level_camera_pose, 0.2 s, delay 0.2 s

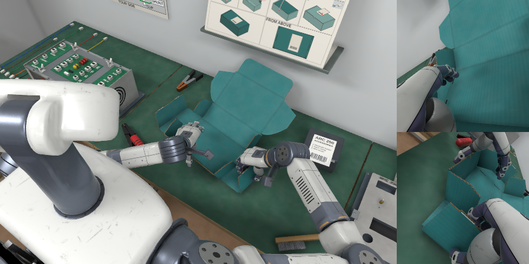R 125 878 541, -4 100 3, -80 -5 60, 31, tips 15 23 124, 21 68 126, 4 69 125, -13 69 122, -28 72 109. L -53 860 648, 6 98 20, -28 21 -94, 96, tips 15 24 116, 21 -118 117, 4 -119 117, -13 -119 115, -28 -115 94. Base. Camera 913, -4 77 64, 100 5 0
R531720385496600503420495560031t500500500i500500500m500500500r500500500l500500500 L487715412506598520472521406096t500500500i500500500m500500500r500500500l500500500 B500500500

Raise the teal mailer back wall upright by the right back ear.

R534722383500600500419500559023t500499501i500490500m500491500r500491500l500491500 Lt501500500
